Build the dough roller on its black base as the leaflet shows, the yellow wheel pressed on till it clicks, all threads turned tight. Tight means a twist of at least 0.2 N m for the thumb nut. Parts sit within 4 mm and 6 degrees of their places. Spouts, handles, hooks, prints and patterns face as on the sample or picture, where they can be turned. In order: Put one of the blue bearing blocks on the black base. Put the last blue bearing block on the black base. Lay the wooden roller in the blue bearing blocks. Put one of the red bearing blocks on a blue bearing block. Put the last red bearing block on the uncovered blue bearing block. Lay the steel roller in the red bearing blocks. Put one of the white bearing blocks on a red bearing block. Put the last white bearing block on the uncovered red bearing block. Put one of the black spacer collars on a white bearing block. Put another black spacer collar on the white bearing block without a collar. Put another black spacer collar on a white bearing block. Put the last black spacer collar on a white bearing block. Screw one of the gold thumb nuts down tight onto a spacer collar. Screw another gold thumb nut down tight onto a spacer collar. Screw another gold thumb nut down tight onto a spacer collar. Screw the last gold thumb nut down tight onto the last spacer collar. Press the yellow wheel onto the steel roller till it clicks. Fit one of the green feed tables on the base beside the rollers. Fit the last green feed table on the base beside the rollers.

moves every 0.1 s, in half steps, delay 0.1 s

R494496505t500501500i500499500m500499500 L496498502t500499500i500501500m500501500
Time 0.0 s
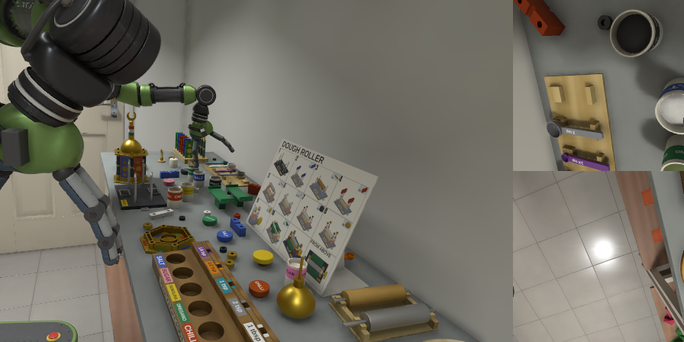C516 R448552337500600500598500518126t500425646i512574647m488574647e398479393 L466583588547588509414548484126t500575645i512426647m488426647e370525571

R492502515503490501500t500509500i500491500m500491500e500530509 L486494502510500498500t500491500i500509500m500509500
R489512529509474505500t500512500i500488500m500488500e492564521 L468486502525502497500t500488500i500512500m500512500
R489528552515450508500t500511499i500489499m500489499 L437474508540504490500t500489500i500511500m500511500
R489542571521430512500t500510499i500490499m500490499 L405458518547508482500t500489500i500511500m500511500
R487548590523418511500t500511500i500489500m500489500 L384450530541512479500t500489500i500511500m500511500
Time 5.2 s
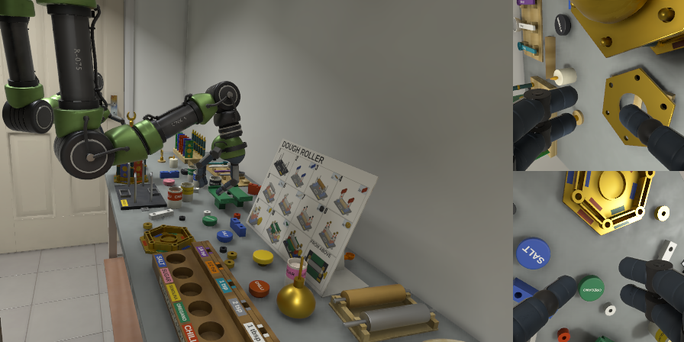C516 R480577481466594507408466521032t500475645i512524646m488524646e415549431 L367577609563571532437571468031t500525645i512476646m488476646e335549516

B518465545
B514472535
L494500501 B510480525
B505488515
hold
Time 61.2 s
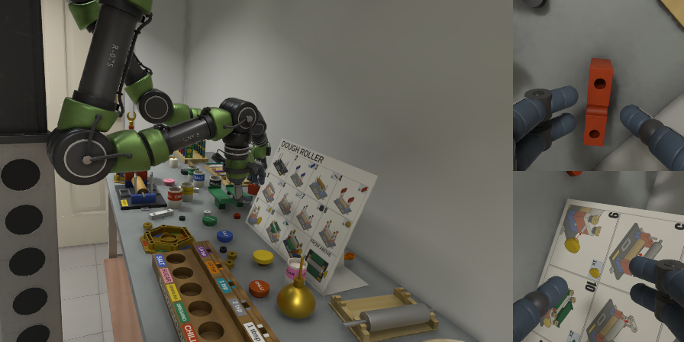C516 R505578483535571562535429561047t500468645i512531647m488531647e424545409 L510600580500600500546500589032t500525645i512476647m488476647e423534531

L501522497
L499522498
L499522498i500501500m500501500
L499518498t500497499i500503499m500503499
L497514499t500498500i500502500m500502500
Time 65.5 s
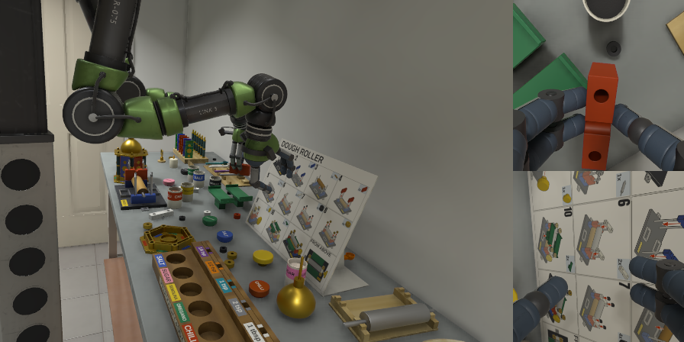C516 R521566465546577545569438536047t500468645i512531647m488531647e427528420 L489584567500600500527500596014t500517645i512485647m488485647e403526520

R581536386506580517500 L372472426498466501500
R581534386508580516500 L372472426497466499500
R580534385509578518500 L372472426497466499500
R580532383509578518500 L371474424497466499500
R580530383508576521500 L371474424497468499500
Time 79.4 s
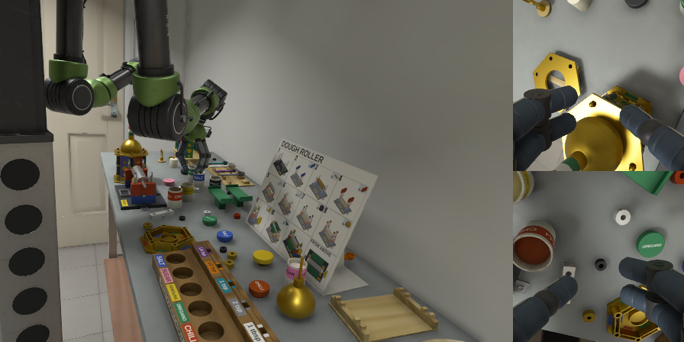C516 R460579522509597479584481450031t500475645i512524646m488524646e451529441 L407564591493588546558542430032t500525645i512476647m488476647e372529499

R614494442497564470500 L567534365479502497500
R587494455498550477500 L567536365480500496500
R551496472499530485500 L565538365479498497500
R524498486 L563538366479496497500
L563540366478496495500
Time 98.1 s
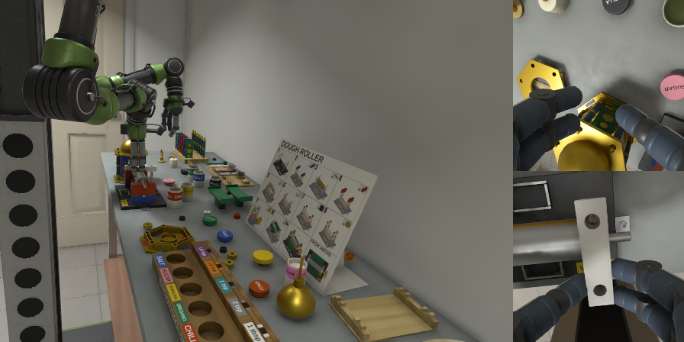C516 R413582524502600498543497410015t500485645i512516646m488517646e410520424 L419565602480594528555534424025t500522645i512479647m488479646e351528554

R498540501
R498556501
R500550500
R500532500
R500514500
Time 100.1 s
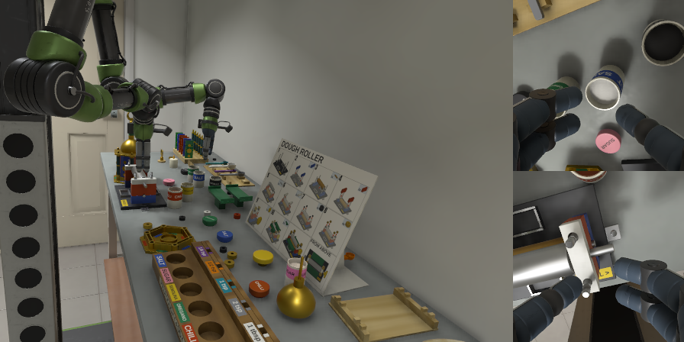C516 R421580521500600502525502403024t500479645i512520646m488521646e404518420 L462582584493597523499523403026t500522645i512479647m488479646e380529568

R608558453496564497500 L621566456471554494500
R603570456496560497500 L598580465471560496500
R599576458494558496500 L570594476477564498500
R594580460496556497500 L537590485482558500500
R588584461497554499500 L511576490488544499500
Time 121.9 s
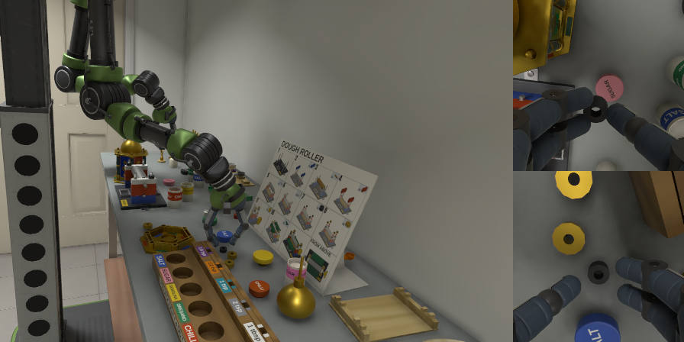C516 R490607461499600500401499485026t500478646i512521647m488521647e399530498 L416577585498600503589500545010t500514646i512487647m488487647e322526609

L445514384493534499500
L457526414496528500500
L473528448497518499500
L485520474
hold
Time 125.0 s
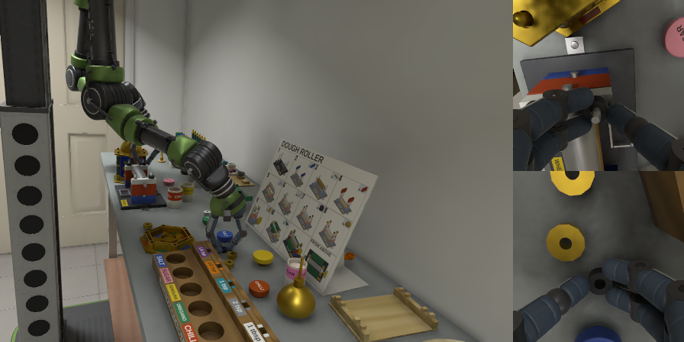C516 R490612461499600500401499485010t500485645i512512647m488512647e401530498 L406588565499600498597502525009t500514646i512488647m488488647e326525620

R484444517499484507500t500502499 Lt500502500i500498500m500498500
R458434542498462514500m500499500 L498498501t500503500i500497500m500497500
R434436571498442523500t500501500 L499484503500498500500t500501500i500498500m500498500
R412444590498430528500i500499500 L499460507498494501500t500502500i500497500m500496500
R402450602497426530500 L506444532499478503500t500510500i500490500m500489500
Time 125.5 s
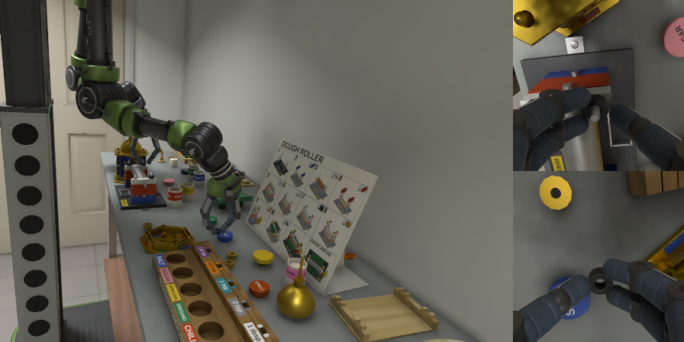C516 R483601469491600497408490463010t500485645i512512647m488513647e396530500 L406587566499600498597502525015t500517646i512485647m488486647e326525620

R397454606497426532500 L518444576498452505500t500509500i500490500
R396456607500426533500 L526458616501432506500
R393458606501424535500 L526474640501422506500
R390460605500424538500 L520490650504422505500
R390460605500424538500 L511506654505424502500
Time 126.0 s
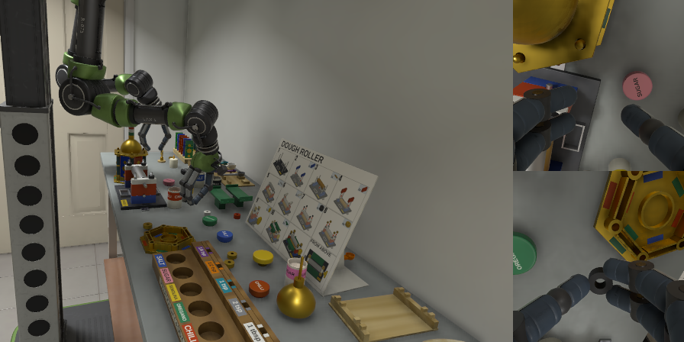C516 R462591492473595485445472421011t500485646i512512647m488513647e384529502 L411578585496600496579506560034t500526646i512475647m488475647e321525613

R389460601500426533500 L503520656507424501500
R382460598502426528500 L496530655509426500500
R375460588508430512500 L491534655508426498500
R366460577521436492500 L488536654508428498500
R359466562537446476500 L488536654507428497500
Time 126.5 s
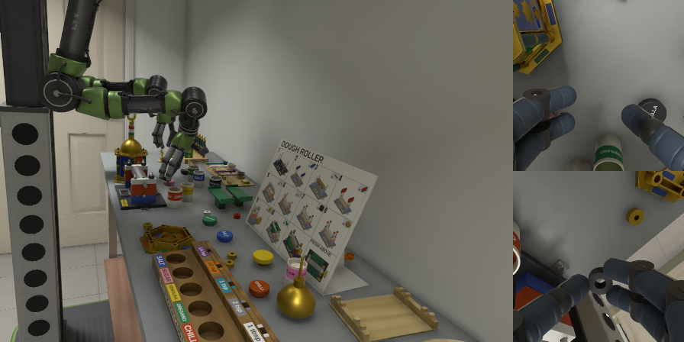C516 R438582512469590469498467406011t500485646i512512647m488513647e373527495 L412582617497600497536504593034t500526646i512475647m488475647e320526598

R357472552554452465500 L487536654507430497500
R375486539556464465500 L487538654506432495500
R411502527546476472500 L488538654506432495500
R448512516530486479500 L487542654505434496500
R478512510 L486544653505434496500
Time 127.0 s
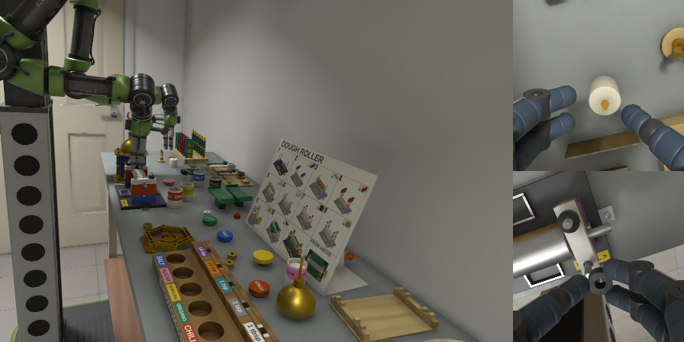C516 R413579522497600495523496403011t500485646i512512647m488513647e343509477 L410590649501600499487501599034t500526646i512475647m488475647e335529591

R494508505 L480550649504436498500
L472556642503436501500
L467558617502444504500
L472556582500456504500
L482544546500472504500
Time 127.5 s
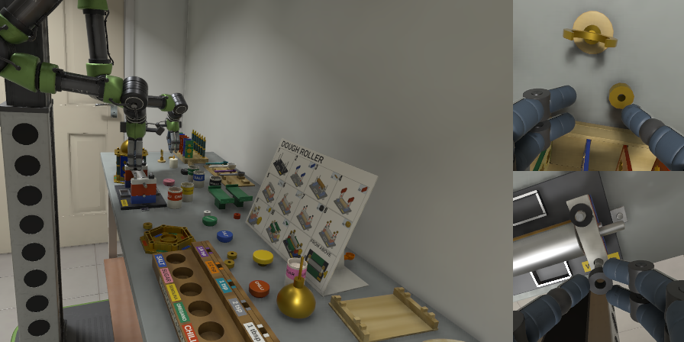C516 R412581523500600499524499403011t500485646i512512647m488513647e338505475 L405601679501600500445501583034t500526646i512475647m488475647e353530602

L490526520
L496510506
hold
hold
hold
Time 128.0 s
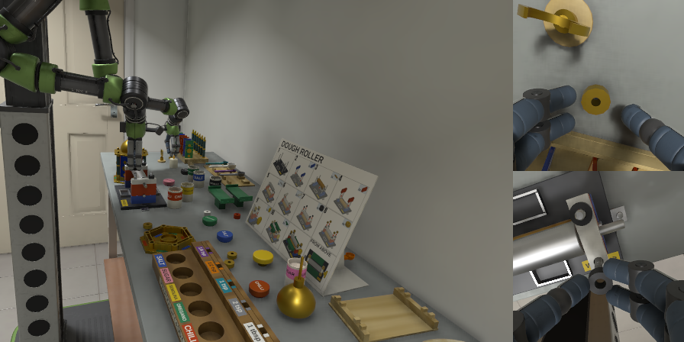C516 R412581523500600499524499403011t500485646i512512647m488513647e338505475 L404606683500600500438500578034t500526646i512475647m488475647e358529608

hold
hold
hold
R499502498 L501500497
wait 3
R500504500503500501500
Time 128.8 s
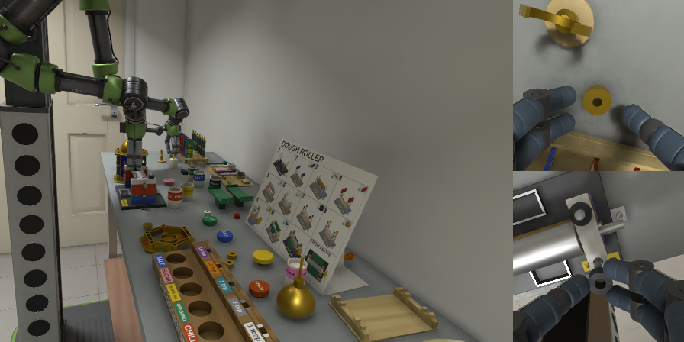C516 R412581523500600499524499403011t500485646i512512647m488513647e338505476 L404606683500600500438500578034t500526646i512475647m488475647e358529608

R500508500504500500500
R500516500
R500520500
R500526500502500499500
R501528497
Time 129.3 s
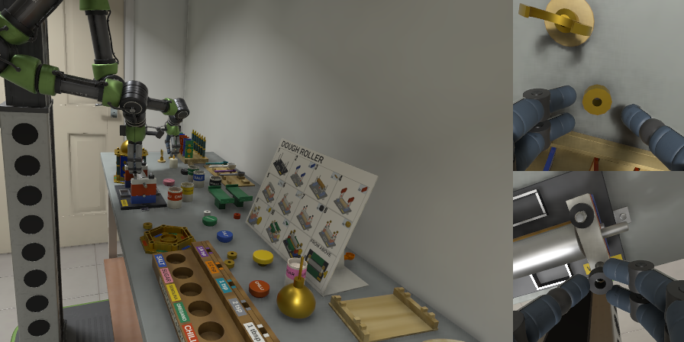C516 R412584524500600501524501403011t500485646i512512647m488513647e338506478 L404606683500600500438500578034t500526646i512475647m488475647e358529608

R499526498
R499518498
hold
hold
hold
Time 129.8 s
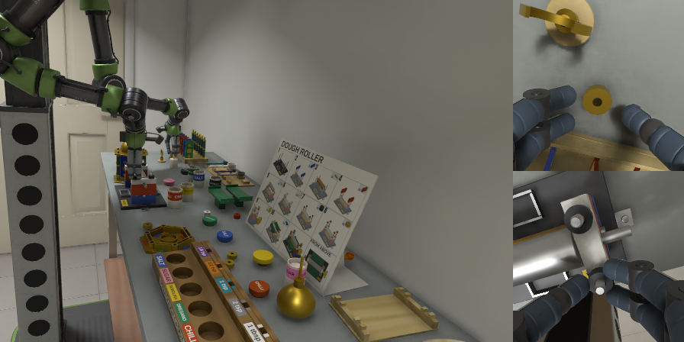C516 R412588524501600501524501403011t500485646i512512647m488513647e338506479 L404606683500600500438500578034t500526646i512475647m488475647e358529608

R500500500m500499500 L500508500
Rt500501500i500499500m500499500 L498516501497498499500
R500498500t500499500i500501500m500501500 L497522499
R500494500 L499524498t500498499i500502499m500502499
R504472498499498503500t500498500i500502500m500502500 L499520498
R514452502494496507500t500497500i500503500m500503500 L500514500t500495500i500505500m500505500
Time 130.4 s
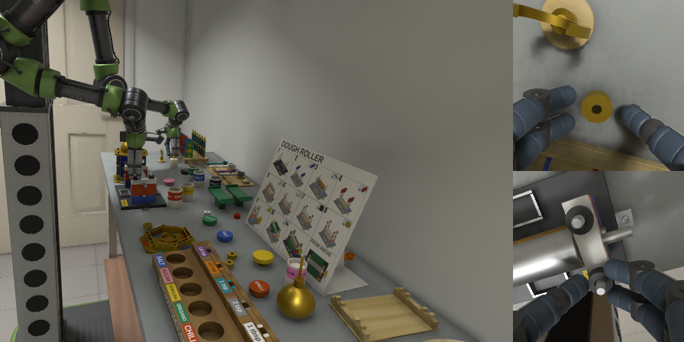C516 R412588524501600501524501403012t500484646i512513647m488513647e338506479 L404610682500600499437501578033t500526646i512475647m488475647e359529609

R553448508484490518500t500492500i500509500m500509500 Lt500495500i500505500
R595458515476484529500t500491500i500511500m500511500 Lt500495500i500505500m500505500
R634480512475484532500 Lt500495500i500505500m500505500
R649500502480486527500 Lt500495500i500505500m500505500
R648516485496492506500 Lt500499500i500505500m500505500
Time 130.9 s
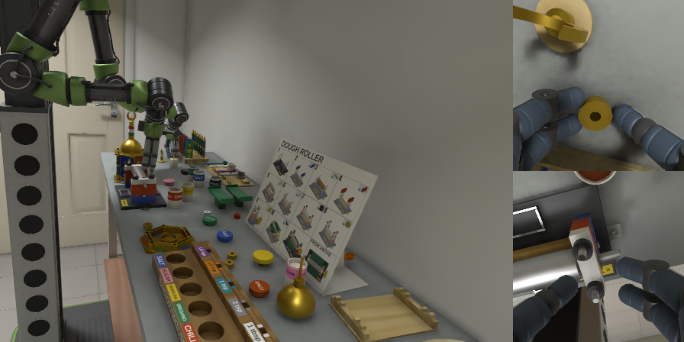C516 R425580525488599491532495405032t500475646i512523647m488524647e357520485 L404611683500600499437501578020t500519645i512482647m488481647e359529609

R634522470513494485500 Lt500497499i500502499m500502499
R601522461521498470500 Lt500492497i500505498m500505498
R571518464521500466500 Lt500487495i500508497m500508497
R539510475514500473500 L496500497t500487495i500509497m500510497
R518506487 Lt500488495i500510496m500511496
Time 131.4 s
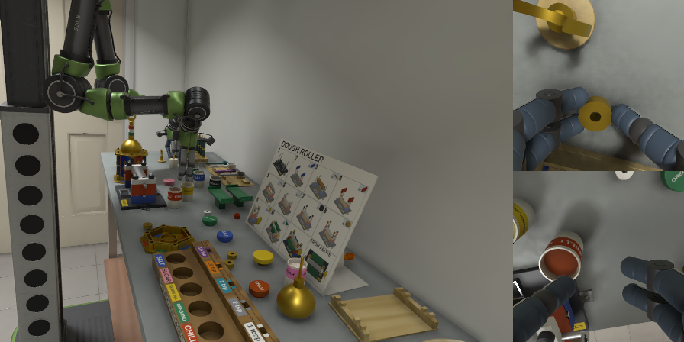C516 R451584520495600496535498406035t500474646i512525647m488525647e374527497 L404612683500600499437501578016t500517645i512484646m488483647e359529609

hold
Lt500489496
Li500509497
hold
L497486499
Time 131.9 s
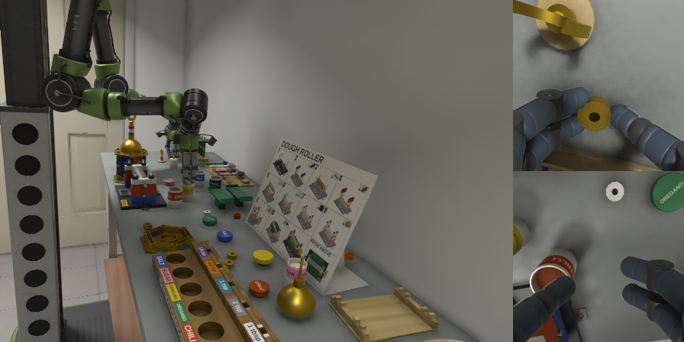C516 R454585519501600499535498407035t500474646i512525647m488525647e373527498 L404612683500600499437501578015t500516645i512485646m488483647e359529609

L497466499502498499500
L494452496503484492500
L489450490506462480500
L484454485506440471500
L485454483508426465500
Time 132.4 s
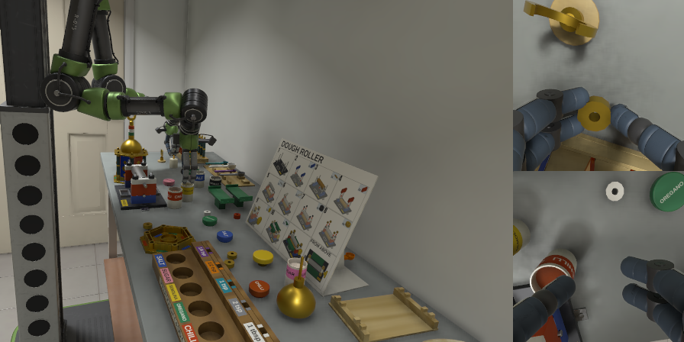C516 R454585519501600499535498407035t500474646i512525647m488525647e373527498 L403605682505600501431502572015t500516645i512484646m488483647e357530607

L489452481506418466500
L496452482504414467500
L503452483503412468500
L508454483501410469500
L512456483499410470500
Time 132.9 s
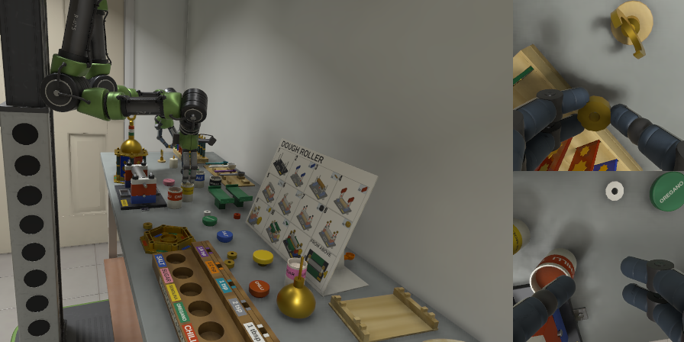C516 R454585519501600499535498406035t500474646i512525647m488525647e373527498 L402596679525596514405521523015t500516645i512484646m488483647e351530601

L517462481497410470500
L520466477495410471500
L522470476495410471500
L523472474496410473500
L525474473494410474500
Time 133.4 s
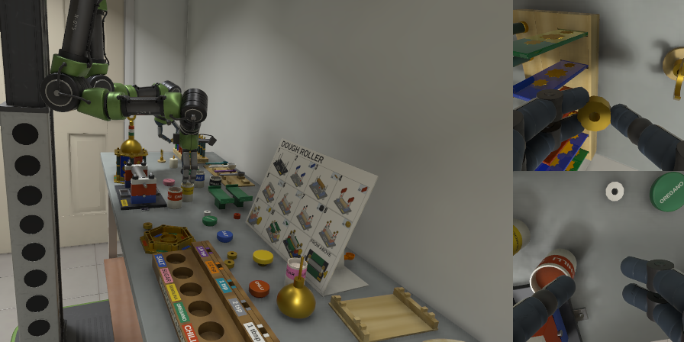C516 R454585519501600499535498406035t500474646i512525647m488525647e373527498 L407588675530590532418541461015t500516645i512484646m488483647e349530598

L527474472491410476500
L527476472489408476500
L529476473485408478500
L529474473483408479500
L529472473482408480500
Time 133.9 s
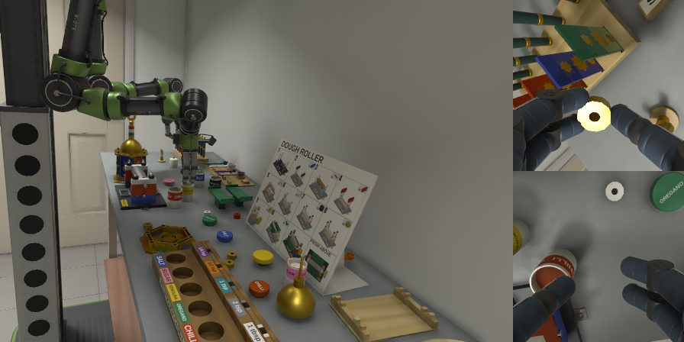C516 R454585519501600499535498406035t500474646i512525647m488525647e373527498 L412582670519588544468548418015t500516645i512484646m488483647e348530597

L529472473481410483500
L531472472479410483500
L532472474479408483500
L532472474479408483500
L530472475479408483500
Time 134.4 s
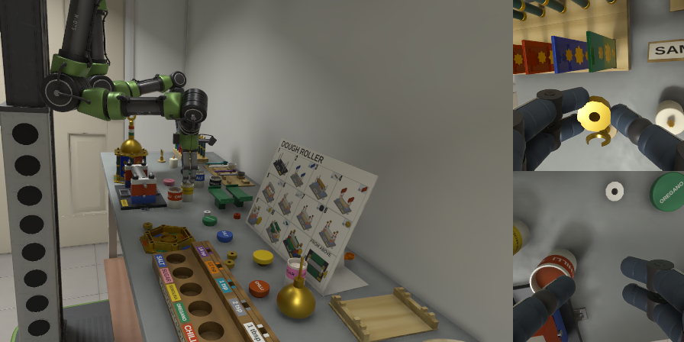C516 R454585519501600499535498406035t500474646i512525647m488525647e373527498 L419577665502592539533536413015t500516645i512484646m488483647e350530599

L527470474479410483500
L529470473479410483500
L530470475478410482500
L530470475478408482500
L528470476478410482500
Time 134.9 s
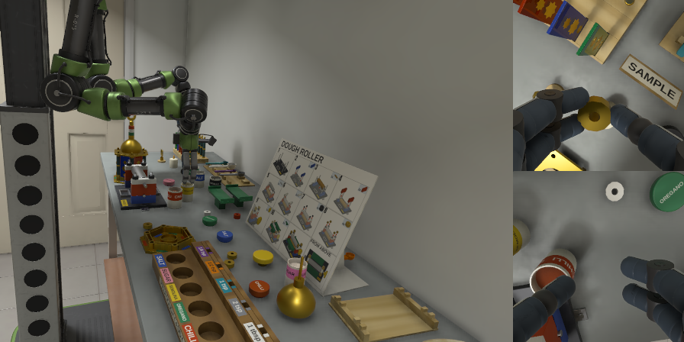C516 R454585519501600499535498406035t500474646i512525647m488525647e373527498 L425571659493597521584517449015t500516645i512484646m488483647e351530600

L528472476478412482500
L523476478479422483500
L518480483482438484500
L512486488488458488500
L506492493495478494500
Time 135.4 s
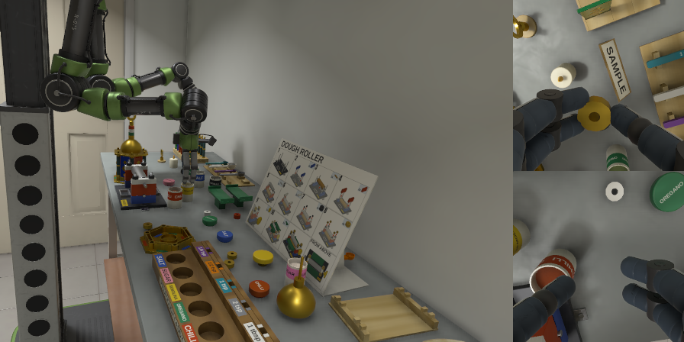C516 R454585519501600499535498406035t500474646i512525647m488525647e373527498 L431566654497600502600502505015t500516645i512484646m488483647e350530599

L500496496
hold
hold
hold
Lt500490497m500512496
L497498499
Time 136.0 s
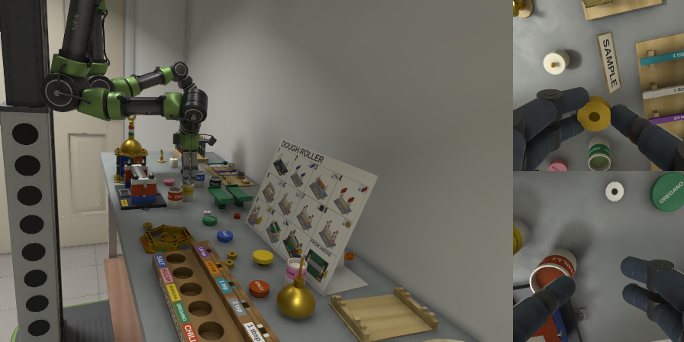C516 R454585519501600499535498406035t500474646i512525647m488525647e373527498 L432565653500600500599500515015t500516645i512484646m488483647e349530599

hold
L496498500
hold
hold
hold
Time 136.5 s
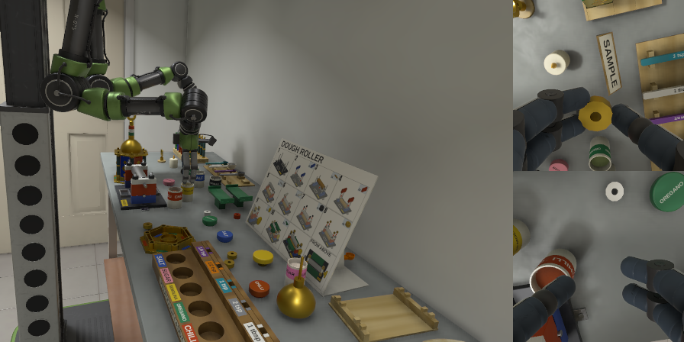C516 R454585519501600499535498406035t500474646i512525647m488525647e373527498 L432565653500600500599500515015t500517645i512485646m488484646e349530599

hold
B498495502
B494487505
L499496494 B490478509
B487470513
B483462516
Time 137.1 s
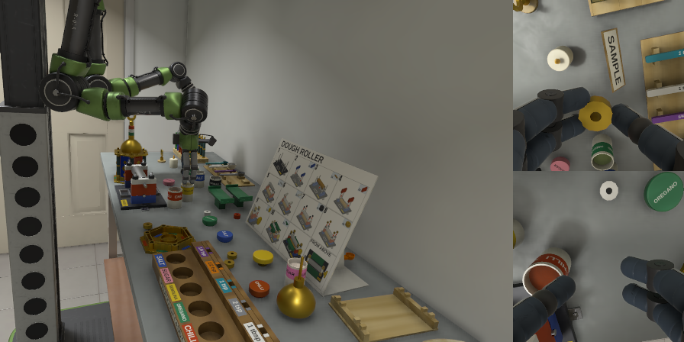C516 R454584516501600498537498407035t500474646i512525647m488525647e374527493 L430565650500600499599500516015t500517645i512485646m488484646e348530593

B480455519
B478449521
B476444523
B475441524
B474439525
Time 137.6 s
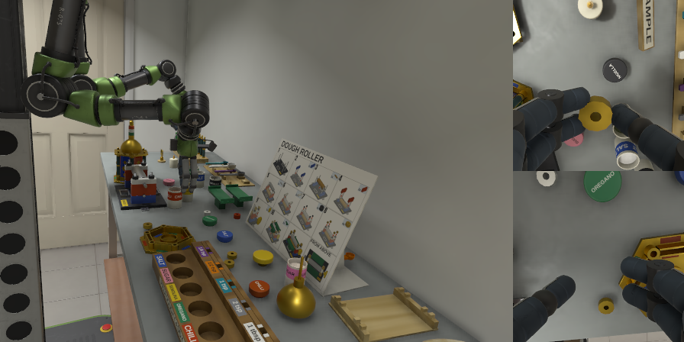C516 R457584494501600499544498410035t500474646i512525647m488525647e379527466 L424565626500600500597500524015t500517645i512485646m488484646e346530564

B474438526
B474439526
B475441525
B476445523
B478449521
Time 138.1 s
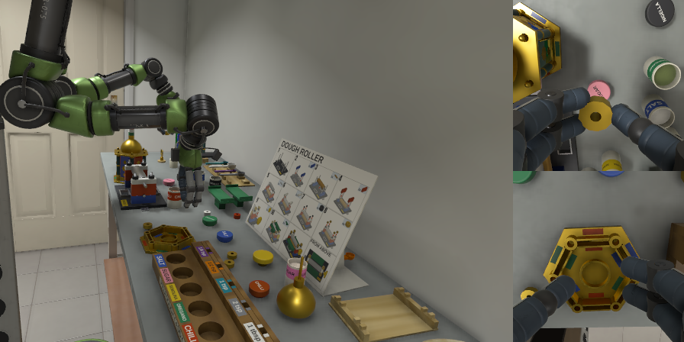C516 R464585467501600499552498415035t500474646i512525647m488525647e389527432 L418565595500600500594500533015t500517645i512485646m488484646e347530527

B480455519
B483462516
R497498504 B486470513
B490478509
B494487505
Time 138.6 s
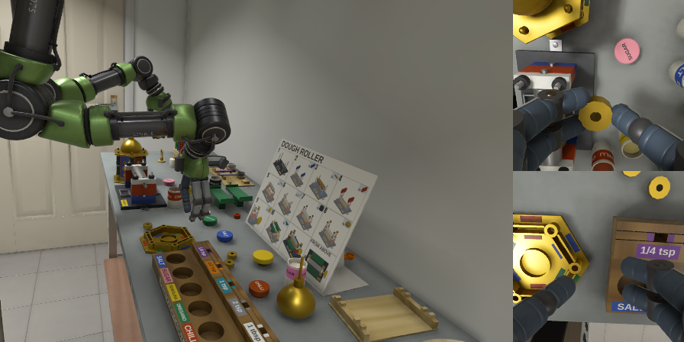C516 R471585449501600499558499419035t500474646i512525647m488525647e398527409 L416564573500600500592500539015t500517645i512485646m488484646e349530500

hold
hold
hold
hold
hold
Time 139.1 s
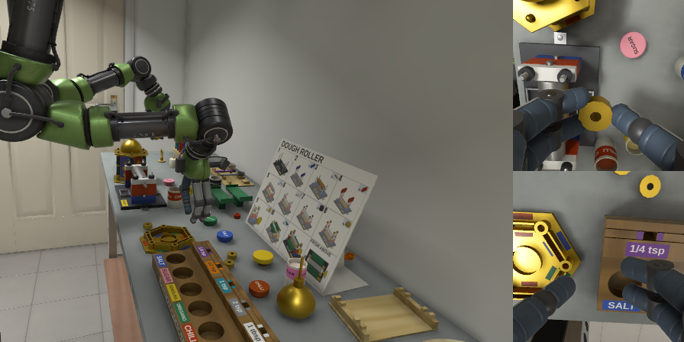C516 R471584448501600499559498419035t500474646i512525647m488525647e399527406 L415565572500600500592500540015t500517645i512485646m488484646e349530497

hold
L484506485500494500500
L465518477500484500500
L439534465499474503500
L421546453499466503500
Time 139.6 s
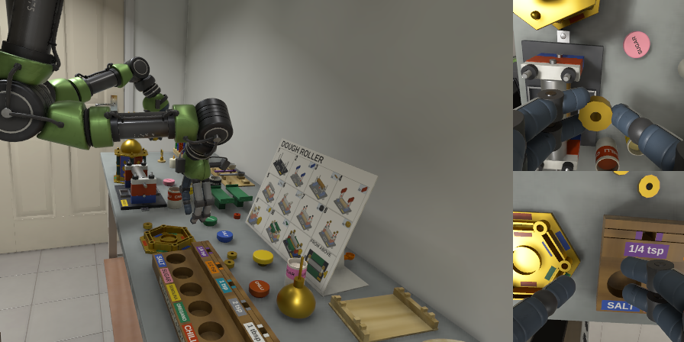C516 R471585447501600499559498419035t500474646i512525647m488525647e399527406 L413566570500600500590500543015t500517645i512485646m488484646e348530495

L414554448501460502500
L416558449500460500500
L437554459502468499500
L461548474502478499500
L481532487502486499500
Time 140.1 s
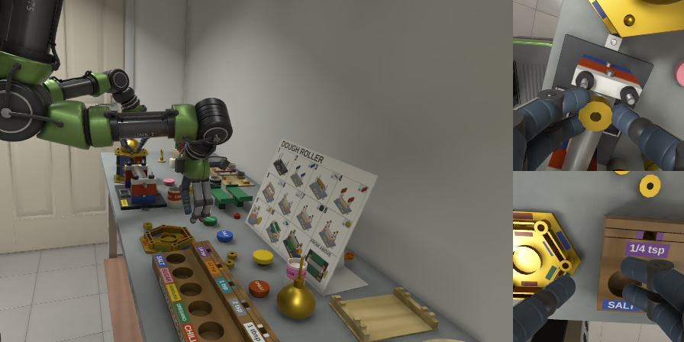C516 R471584447502600499559498419035t500474646i512525647m488525647e399527406 L397577561500600499576501565015t500517645i512485646m488484646e337527478

hold
hold
L500500500501500502500
hold
L499498498
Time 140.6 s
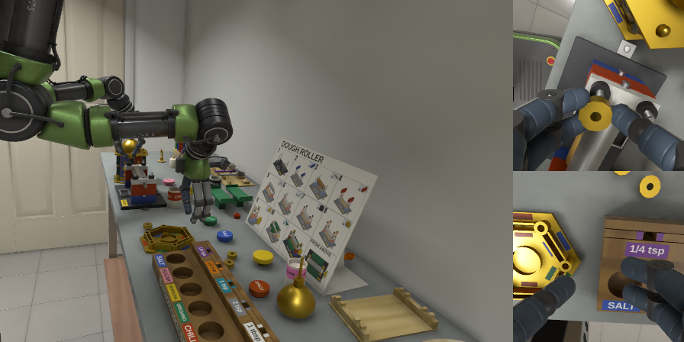C516 R471584447501600499559498419035t500474646i512525647m488525647e399527406 L395581559500600500572500570015t500517645i512485646m488484646e335526475

hold
L498500501
L497502508499500498500
L496504511
L497506508499500498500
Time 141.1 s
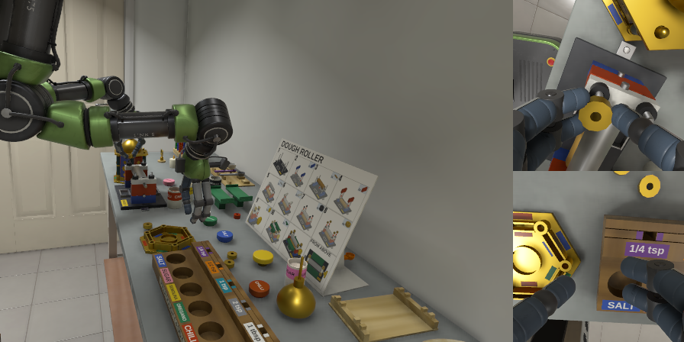C516 R471584447501600499559498419035t500474646i512525647m488525647e399527406 L394581560500600500572500570015t500517645i512485646m488484646e335526475

L499508503
L499512498
L499514498
L499514498
L499512498500506500500t500490497i500506498m500509496
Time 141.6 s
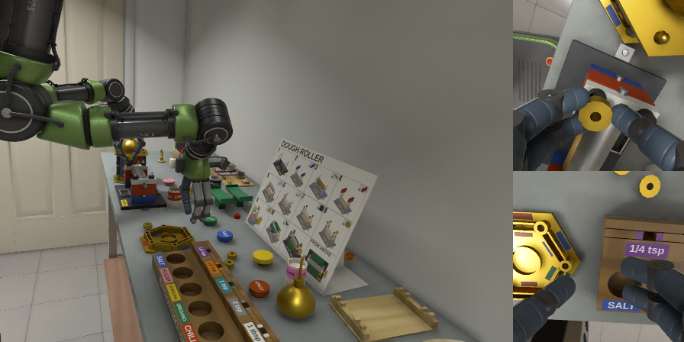C516 R471584447501600499559498419035t500474646i512525647m488525647e399527406 L394584561500600499572500570015t500517645i512485646m488484646e336527475

L499506498500516500500t500492498i500505499m500508497
L500502500500538500500
L499502498500566500500t500491496i500506498m500509496
L499502498500592500500t500489496i500507498m500510496
L499502498502610499500t500488495i500508497m500510496
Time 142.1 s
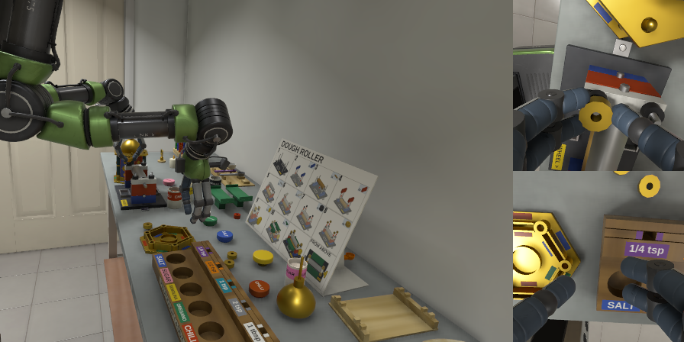C516 R471584447501600499559498419035t500474646i512525647m488525647e399527406 L394585560500600499587501549015t500517645i512485646m488485646e338527476

L500502500501606497500
L500500500501586497500i500507498
L500500500499556498500
L498500501499530498500
hold
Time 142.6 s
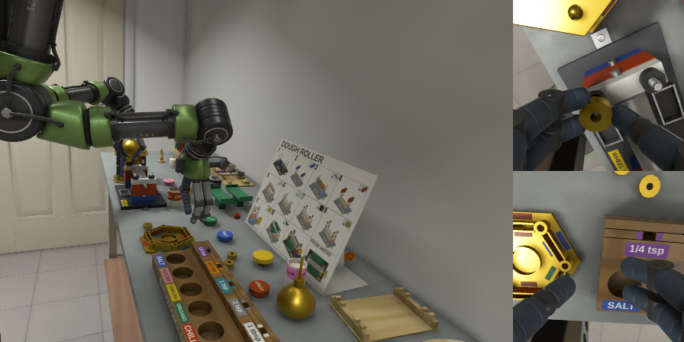C516 R471584447501600499559498419035t500474646i512525647m488525647e399527406 L395585560500600500600500490015t500517645i512485646m488484646e343529482

hold
hold
hold
R522510499 L497496499501500517500t500494498i500504499m500505498
R549522497500498500500 L496492495504500531500t500499500i500501500m500501500
R583538494500496500500 L483490479507500543500t500501500i500498500m500498500
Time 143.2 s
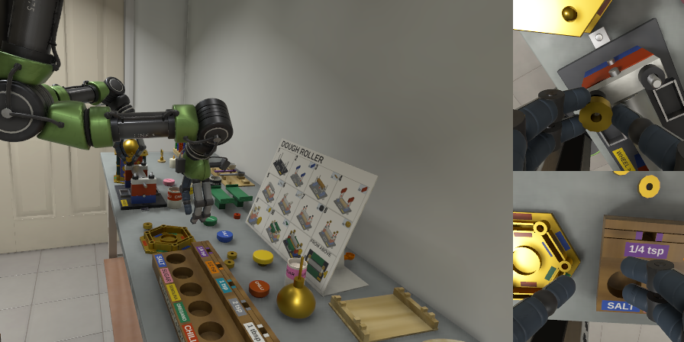C516 R472585447501600499559498419035t500474646i512525647m488525647e400527406 L395585560499600500599501487015t500518645i512486646m488484646e344529483

R603552489500494500500 L467488463508502545500t500501500i500497500m500497500
R604570482 L444490471505502539500t500501499i500495500m500495500
R588580476503496501500 L433490498504502531500
R555578476503496501500 L447492538t500496498
R525566484501496502500 L479496568502500510500t500495498
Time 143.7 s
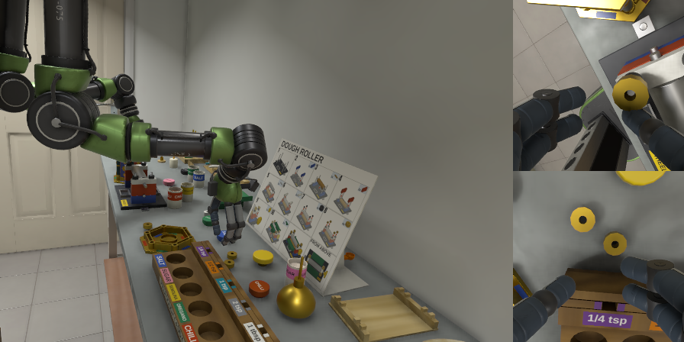C516 R492597444501600500561499421035t500474646i512525647m488525647e418530413 L387583556471596504595529486029t500527646i512481646m488480646e341529483

R506542495 L524500564t500497499i500498500
R500520500 L554504539501502502500
L562504495i500499500
L548502457t500502501i500499500
L511498435500502500500t500503501
